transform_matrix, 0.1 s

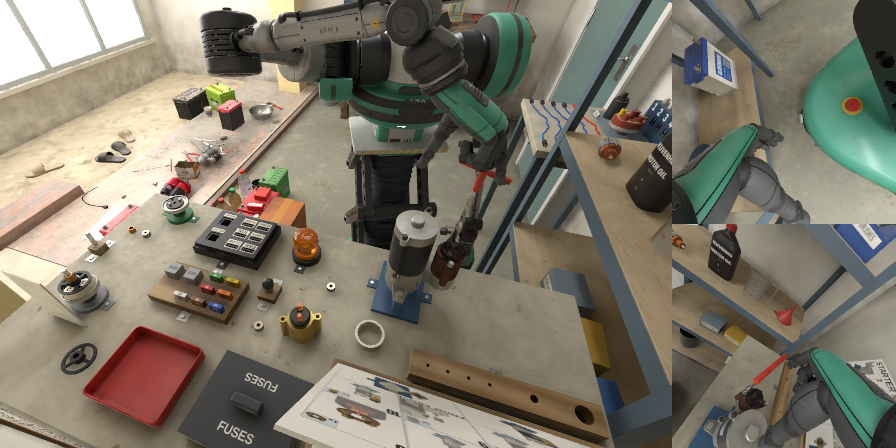R 478 -34 1176, 1 1 -100, 45 89 1, 72, tips 15 -13 123, 15 105 124, 6 44 74, -10 40 66, -21 39 60. L 51 311 409, -48 2 -88, -88 1 48, 96, tips 15 12 123, 21 -106 124, 4 -106 125, -13 -107 122, -28 -104 102. Base. Camera 866 -256 1447, -71 6 -70, 6 100 1
right matrix: -0.894 0.447 0.013 0.478 0.447 0.894 0.009 -0.034 -0.008 0.013 -1.000 1.176; gripper: 0.072; thumb: 0.015 -0.013 0.123; index: 0.015 0.105 0.124; middle: 0.006 0.044 0.074; ring: -0.010 0.040 0.066; little: -0.021 0.039 0.060
left matrix: -0.014 -0.879 -0.476 0.051 -1.000 0.008 0.015 0.311 -0.010 0.476 -0.879 0.409; gripper: 0.096; thumb: 0.015 0.012 0.123; index: 0.021 -0.106 0.124; middle: 0.004 -0.106 0.125; ring: -0.013 -0.107 0.122; little: -0.028 -0.104 0.102
base: 0.000 0.000 0.000

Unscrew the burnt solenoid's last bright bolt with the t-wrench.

right matrix: -0.895 0.447 0.014 0.478 0.447 0.895 0.008 -0.012 -0.009 0.013 -1.000 1.181; index: 0.015 0.106 0.124; little: -0.021 0.039 0.059
left matrix: -0.014 -0.879 -0.476 0.051 -1.000 0.008 0.015 0.311 -0.009 0.476 -0.879 0.409
